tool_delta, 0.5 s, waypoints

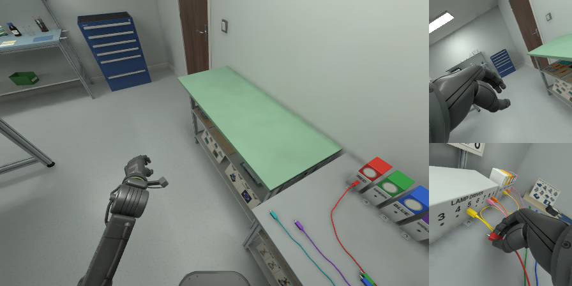R 687 586 -66, 30 95 5, 57 -14 -81, 7, tips 12 29 104, 21 47 106, 5 49 105, -9 36 47, -18 35 42. L -235 497 333, 3 85 52, 48 45 -76, 21, tips 13 -22 105, 20 -57 105, 6 -56 105, -8 -34 55, -18 -33 50. Base. Head 0 48. Camera 1513, 0 74 67, 100 0 0

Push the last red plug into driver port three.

R527471510512497517493t504521491i496488495m499491495r500499500l501499501 L501500501500500500499t500500500i500500500m500500500r500500500l500500500 B500500500
